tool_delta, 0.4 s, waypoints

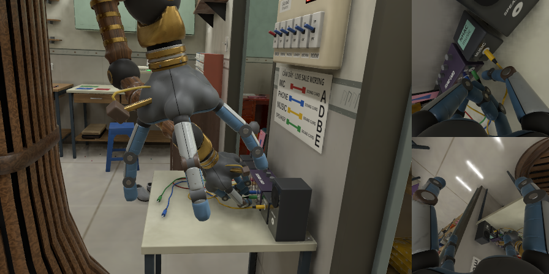R -8 200 488, 25 97 3, -10 0 100, 195, tips 0 -110 179, 109 0 179, 0 109 179, -109 0 179. L 143 425 884, 64 72 27, 9 28 -96, 25, tips 0 17 176, -26 0 110, 0 -27 179, 15 0 140. Base. Camera 1248, 1 26 96, 100 -4 0

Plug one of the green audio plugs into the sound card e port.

R500500500t500500500i500500500m500500500r500500500 L498502503500500500500t500500500i501500503m500500500r507500488 B500500500
